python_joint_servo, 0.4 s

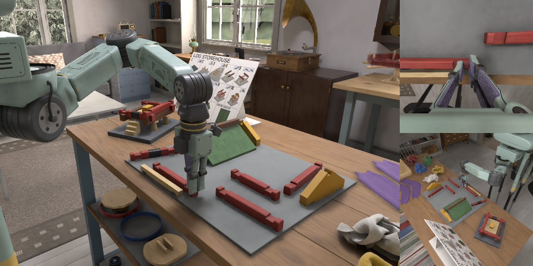R joints -33 108 88 131 75 80 -98, 524 -202 846, 0 1 -100, 2 -100 -1, 12. Torso joints 618. Base. Camera 112 -749 1253, 58 73 -37, 78 -62 0
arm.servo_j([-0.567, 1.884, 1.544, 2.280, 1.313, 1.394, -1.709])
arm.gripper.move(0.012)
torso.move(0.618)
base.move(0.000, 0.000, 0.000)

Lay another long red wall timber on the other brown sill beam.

arm.servo_j([-0.567, 1.881, 1.549, 2.258, 1.315, 1.397, -1.688])
arm.gripper.move(0.000)
